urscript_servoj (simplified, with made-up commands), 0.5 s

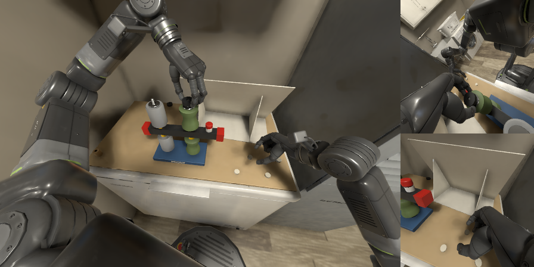R joints 43 30 -34 126 51 -84 55, 421 -41 958, -13 49 -86, 97 26 0, 32, tips 16 15 124, 15 79 125, 6 43 74, -10 40 66, -22 39 59. L joints 99 52 -62 96 128 -99 -47, 391 205 1141, 0 1 -100, 25 97 1, 33, tips 15 -23 124, 24 -72 125, 6 -71 126, -10 -43 56, -22 -42 51. Torso joints 268. Base. Head 23 44. Camera 98 33 1358, 62 29 -73, 40 -92 -2
right: servoj([0.7426, 0.5310, -0.5887, 2.1947, 0.8941, -1.4704, 0.9586])
right: rq_move(171)
right: set_thumb([0.016, 0.015, 0.124])
right: set_index([0.015, 0.079, 0.125])
right: set_middle([0.006, 0.043, 0.074])
right: set_ring([-0.010, 0.040, 0.066])
right: set_little([-0.022, 0.039, 0.059])
left: servoj([1.7260, 0.9144, -1.0813, 1.6737, 2.2405, -1.7269, -0.8137])
left: rq_move(167)
left: set_thumb([0.015, -0.023, 0.124])
left: set_index([0.024, -0.072, 0.125])
left: set_middle([0.006, -0.071, 0.126])
left: set_ring([-0.010, -0.043, 0.056])
left: set_little([-0.022, -0.042, 0.051])
set_torso([0.268])
set_base([0.000, 0.000, 0.0000])
set_head([0.4093, 0.7687])

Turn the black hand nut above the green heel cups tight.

right: set_thumb([0.016, 0.015, 0.125])
right: set_little([-0.022, 0.039, 0.060])
left: servoj([1.8638, 1.1166, -1.1707, 2.0429, 1.8469, -1.4296, 0.1894])
left: rq_move(154)
left: set_thumb([0.016, -0.020, 0.124])
left: set_index([0.023, -0.074, 0.125])
left: set_middle([0.006, -0.073, 0.126])
left: set_ring([-0.010, -0.041, 0.060])
left: set_little([-0.022, -0.041, 0.054])
set_base([0.000, 0.000, 0.0005])
